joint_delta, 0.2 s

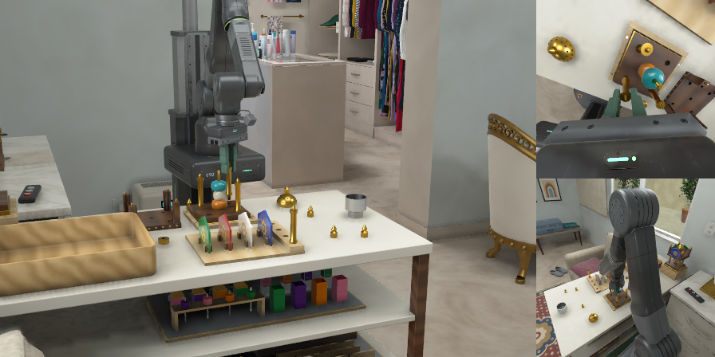R joints 8 33 107 0 40 -32, 433 -118 127, 0 0 -100, 41 -91 0, 18. Torso joints 490. Base. Camera 2105 -822 564, -87 43 -25, 44 90 0

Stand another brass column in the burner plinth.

R500502500500498500482 B500500500
